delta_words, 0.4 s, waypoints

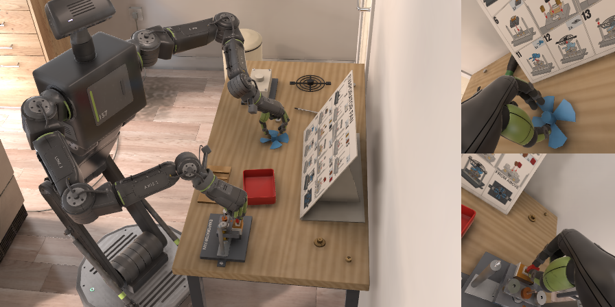R -65 1233 1154, 8 100 -3, 97 -9 -24, 0, tips 15 38 124, 16 56 126, 7 45 63, -10 43 56, -22 42 51. L 62 1285 1599, 0 100 0, -98 0 -19, 34, tips 15 -22 125, 24 -72 126, 6 -71 125, -10 -40 66, -21 -39 59. Base. Camera 2193, -4 65 76, 100 7 0

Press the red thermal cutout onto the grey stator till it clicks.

R left 1 down 2 tipaway 1 ccw 2t503514495i503486495m500500500r500499500l500500501 L right 0 close 1t500500500i500500500m500500500r500500500l500500500 B500500500
